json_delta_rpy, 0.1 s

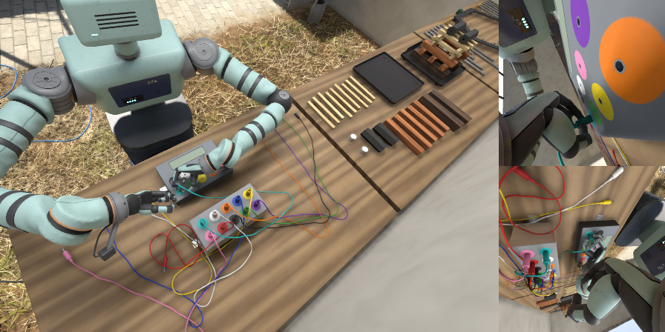R 581 -39 1032, 42 90 -10, -68 24 -69, 11, tips 14 23 90, 14 56 92, 5 36 62. L 490 -24 873, 52 -67 -53, 79 61 0, 0, tips 13 -31 88, 15 -48 91, 5 -37 53. Base. Camera 786 -38 1584, -35 33 -88, 47 87 14

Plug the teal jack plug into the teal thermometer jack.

{"right": {"position": {"x": 0.5, "y": -0.1, "z": -0.4}}, "left": {"position": {"x": -0.6, "y": -0.4, "z": 3.8}, "thumb": {"thumb_x": -3.1, "thumb_y": 10.0, "thumb_z": 7.0}, "index": {"index_x": -3.0, "index_y": -11.0, "index_z": 9.0}}}
